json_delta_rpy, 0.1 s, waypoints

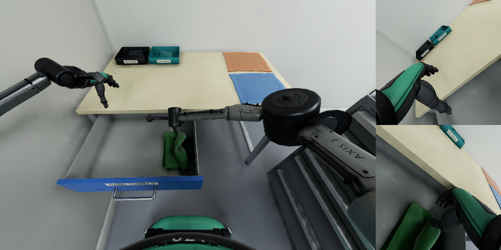R 574 62 742, 3 -1 -100, 100 0 3, 41, tips 15 19 124, 21 74 125, 4 75 125, -12 75 122, -27 77 109. L 603 333 925, 15 0 -99, -99 9 -15, 96, tips 15 12 123, 21 -104 125, 4 -106 125, -12 -107 121, -28 -104 102. Base. Head 0 44. Camera 133 0 1296, 63 0 -78, 0 -100 0

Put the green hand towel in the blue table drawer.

{"right": {"position": {"x": 0.9, "y": -0.1, "z": 11.4}, "rotation": {"roll": -0.1, "pitch": 2.7, "yaw": 0.0}, "thumb": {"thumb_x": 0.2, "thumb_y": -0.5, "thumb_z": 0.1}, "index": {"index_x": 0.0, "index_y": 0.6, "index_z": 0.0}, "ring": {"ring_x": -0.2, "ring_y": -0.9, "ring_z": 0.4}}, "left": {"position": {"x": 0.2, "y": 0.0, "z": 0.4}, "rotation": {"roll": 0.1, "pitch": -0.6, "yaw": 0.1}, "thumb": {"thumb_x": 0.0, "thumb_y": 0.1, "thumb_z": 0.0}, "index": {"index_x": 0.1, "index_y": -1.5, "index_z": -0.6}, "middle": {"middle_x": 0.1, "middle_y": 0.0, "middle_z": 0.1}, "ring": {"ring_x": -0.5, "ring_y": -0.6, "ring_z": -0.1}, "little": {"little_x": 0.1, "little_y": 0.0, "little_z": 0.1}}, "base": {"forward": -0.1, "left": 0.0, "turn_left": 0.0}, "head": {"pan": -1.0, "tilt": -0.1}}
